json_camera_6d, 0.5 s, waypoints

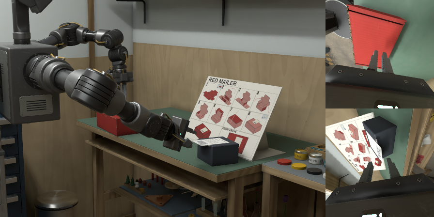R 99 108 1729, 56 23 80, -32 95 -6, 39. L -190 -50 2309, 10 99 0, 87 -9 49, 12. Base. Camera 530, 0 -98 -19
{"right": {"position": [0.099, 0.108, 1.729], "rotation": [0.766, 0.221, -0.603, -0.317, 0.947, -0.056], "gripper": 0.039}, "left": {"position": [-0.190, -0.050, 2.309], "rotation": [-0.487, 0.047, 0.872, 0.867, -0.091, 0.490], "gripper": 0.012}, "base": [0.000, 0.000, 0.000]}

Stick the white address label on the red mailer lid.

{"right": {"position": [0.126, 0.125, 1.748], "rotation": [0.779, 0.219, -0.587, -0.193, 0.975, 0.108], "gripper": 0.000}, "left": {"position": [-0.190, -0.050, 2.309], "rotation": [-0.488, 0.047, 0.872, 0.867, -0.090, 0.490], "gripper": 0.012}, "base": [0.000, 0.000, 0.000]}
